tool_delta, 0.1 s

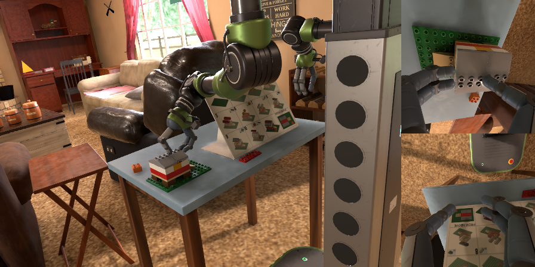R 378 265 1123, 0 100 0, -76 0 -65, 42, tips 0 -30 145, 12 30 146, -12 29 147. L -129 373 904, -23 97 -7, -69 -22 -69, 40, tips 0 30 129, 12 -27 129, -12 -27 130. Base. Camera 462, -4 33 94, 99 13 0

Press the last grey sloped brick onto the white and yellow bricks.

R500500500500500500501t500500500i500499501m500500500 L499501494500500500502t500500500i500499501m500499501 B500500500
